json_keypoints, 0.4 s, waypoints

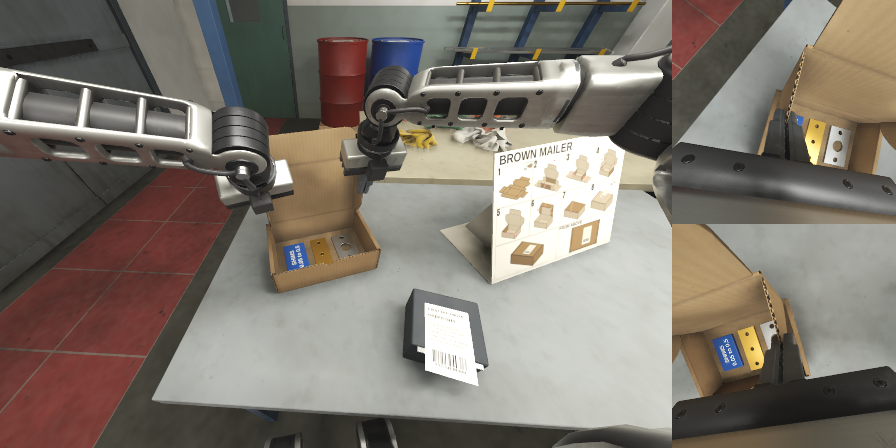R 527 -129 189, 32 3 -95, 6 -100 -1, 2. L 497 84 188, 52 10 -85, 22 -97 2, 2. Base. Head -8 44. Camera 122 -11 478, 71 -10 -69, -14 -99 0
{"right": {"points": [489.0, -132.0, 302.6, 526.6, -117.8, 189.0, 528.0, -139.5, 188.8]}, "left": {"points": [434.0, 71.5, 289.6, 499.3, 73.1, 188.3, 494.4, 94.4, 187.9]}, "base": [0.0, 0.0, 0.000], "head": [-0.139, 0.766]}

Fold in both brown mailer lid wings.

{"right": {"points": [439.9, -141.2, 271.3, 501.1, -122.6, 169.3, 502.5, -142.6, 168.5]}, "left": {"points": [385.4, 66.6, 251.5, 474.1, 70.5, 170.2, 469.9, 90.0, 169.0]}, "base": [0.4, 0.0, 0.000], "head": [-0.140, 0.765]}
